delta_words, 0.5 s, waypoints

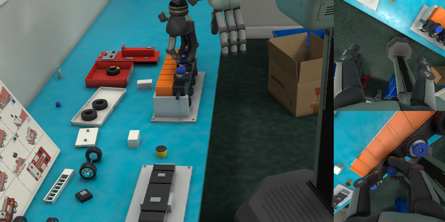R 1 650 1512, 0 100 0, 72 0 69, 20, tips 0 -14 144, 23 6 144, 0 24 148, -23 7 144. L 112 490 1246, 0 100 0, -24 0 97, 126, tips 0 76 145, 23 -74 147, 0 -74 147, -23 -74 147. Base. Camera 808, -3 49 87, 100 7 0

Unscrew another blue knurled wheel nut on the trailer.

R left 1 near 2 ccw 38 close 15t500509497i500501500m500480494r500507502 L right 0 tipaway 0 B500500500
